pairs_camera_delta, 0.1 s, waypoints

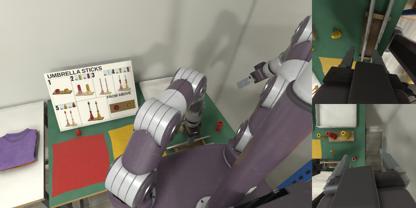R 432 -104 982, -29 26 92, 87 -33 36, 94. L 150 163 1019, -5 68 73, 32 70 -63, 54. Base. Camera 1680, 5 -68 -74

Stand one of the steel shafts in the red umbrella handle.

R: position x=+0 y=+0 z=+1 | L: position x=-1 y=+7 z=+7 rotation rx=+0.2 ry=-0.1 rz=-0.3 grip=-20 | base forward=+1 left=-1 turn_left=+0.0
